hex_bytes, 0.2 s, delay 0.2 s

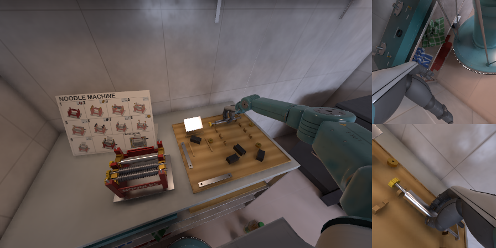R 262 527 592, 0 100 0, -29 0 96, 19, tips 15 29 124, 22 62 126, 4 63 125. L -308 750 -227, -14 89 -44, 6 -44 -90, 96, tips 15 12 123, 21 -106 124, 4 -106 125. Base. Head -17 43. Camera 1360, 0 69 73, 100 0 0

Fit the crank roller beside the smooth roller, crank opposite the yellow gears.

8547CC67B80F805800F65800800800800800800800800800800800800800800800000800800800800800800800800800800800800800800
